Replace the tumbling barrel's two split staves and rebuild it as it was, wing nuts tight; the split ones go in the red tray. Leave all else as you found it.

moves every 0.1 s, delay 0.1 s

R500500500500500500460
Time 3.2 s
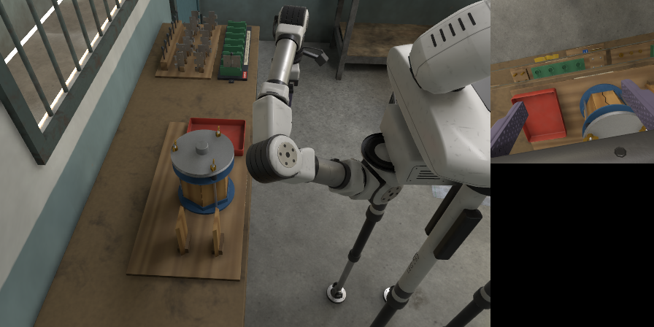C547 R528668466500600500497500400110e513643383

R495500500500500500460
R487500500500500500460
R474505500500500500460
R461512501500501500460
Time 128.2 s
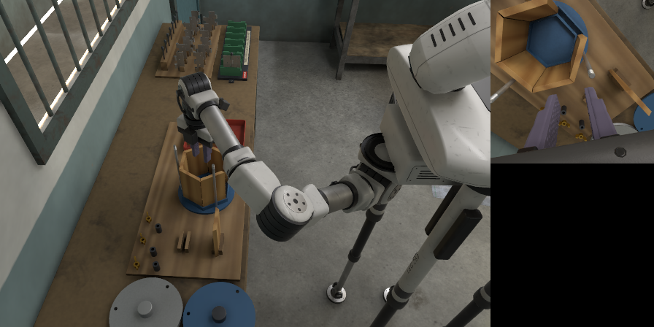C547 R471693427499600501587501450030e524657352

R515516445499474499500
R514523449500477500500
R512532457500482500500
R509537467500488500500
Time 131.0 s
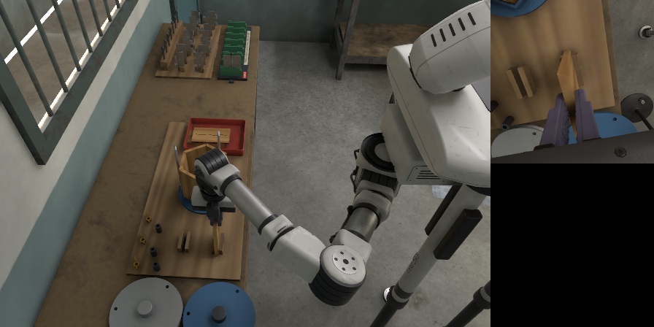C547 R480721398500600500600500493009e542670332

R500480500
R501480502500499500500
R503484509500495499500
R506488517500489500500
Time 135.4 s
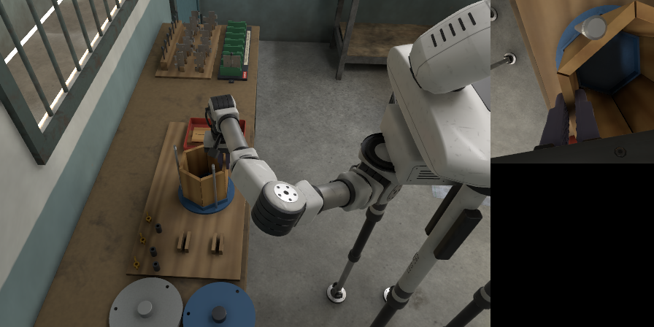C547 R485720448500600501400500506009e515658363

hold
hold
hold
hold
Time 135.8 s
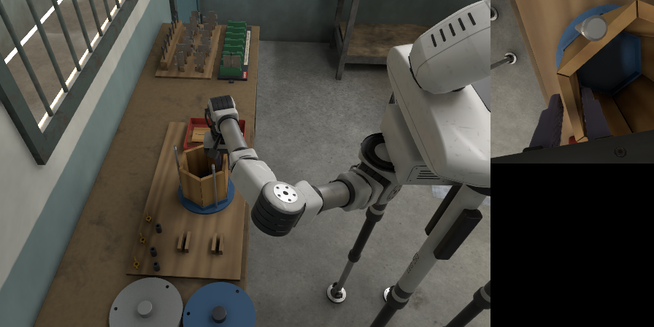C547 R485721448501600501400501506026e515659363

R500499500
hold
hold
hold
R500485500
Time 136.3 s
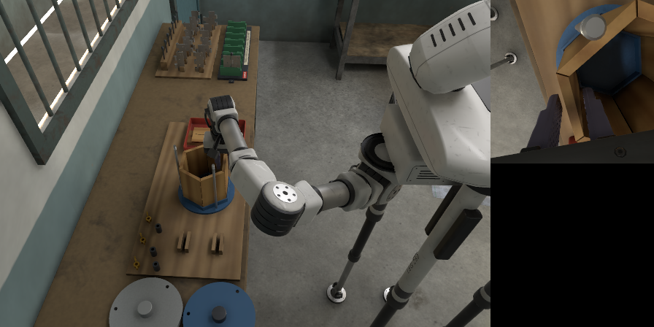C547 R485721448501600501400501506026e515659363

R502472498500500500532
R509470491
R517478481e517493481
R526489465500501500500e527500466
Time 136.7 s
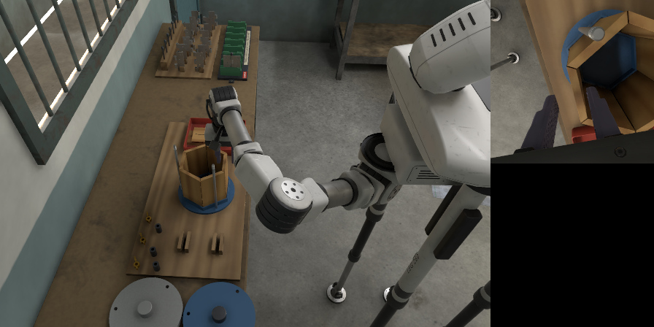C547 R488710445501600501400501506049e520654359

R532498453e537505455
R532506444500502500500e545510450
R529510441500502500500e550516451
R523515439500502500500e553521455
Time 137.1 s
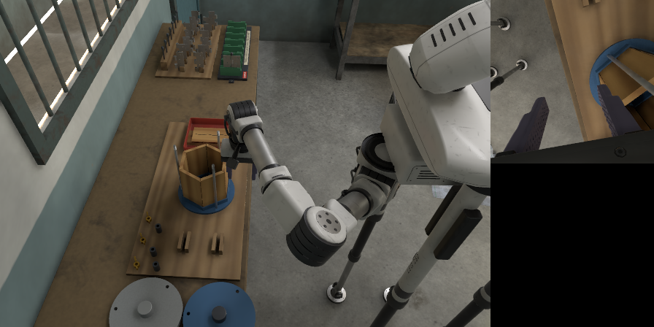C547 R501712423500600501400500509058e538658340

R517517438499503499500e554525459
R511519437499503499500e554526466
R505521436499503500500e553529472
R499522436499503500500
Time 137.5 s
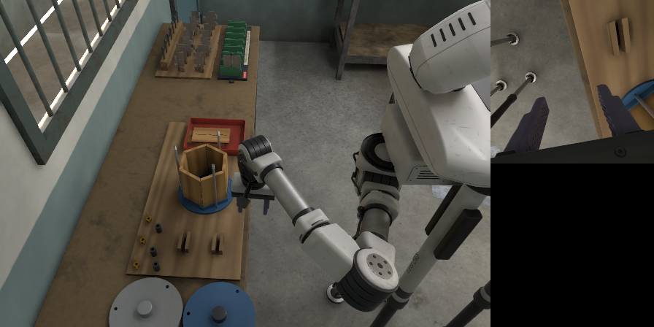C547 R506719397500600501401500513058e560669325

R494523437499503499500
R487523439499503499500
R481524440499503500500
R476524442
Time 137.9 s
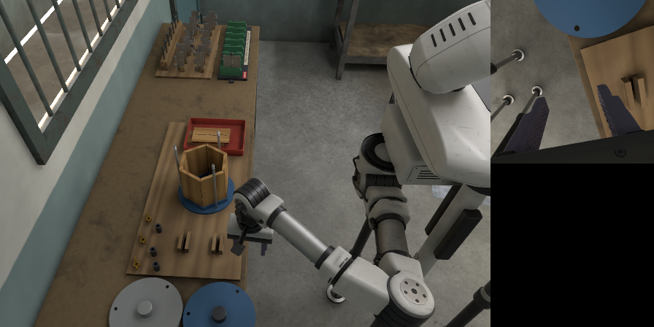C547 R501728372500600501401500517058e575678320

R472525445500502500500
R467525449500502500500
R466524454e486514501
R471520466e484512502
